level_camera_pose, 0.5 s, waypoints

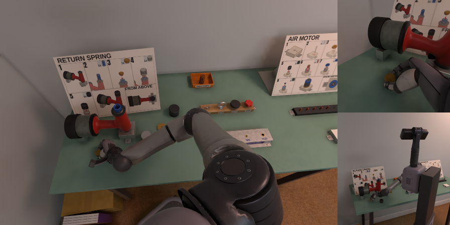R -303 697 250, -68 73 -10, -14 0 99, 12, tips 13 21 105, 13 56 105, 6 37 57, -9 34 51. Base. Head -37 57. Camera 715, 0 84 55, 100 0 0
R424674312432573490486500599012t500500500i500500500m500500500r500500500 B500500500 E500500

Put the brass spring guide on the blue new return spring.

R427651315432573490486500599000t501515496i502485496m500500497r500501497 E501500
